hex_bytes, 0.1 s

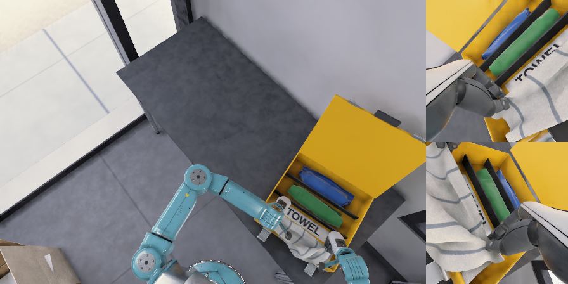R 395 1230 68, -2 99 -14, 15 14 98, 0, tips 16 38 126, 21 52 126, 4 52 126. L 213 1230 203, -9 99 -11, -61 -14 -78, 0, tips 17 -36 125, 21 -51 126, 3 -48 126. Base. Camera 1339, -4 92 39, 100 4 0

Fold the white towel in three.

7FC7FE8018067F97F4FFF800800800800800800800800800800800800800800800FFF800800800800800800800800800800800800
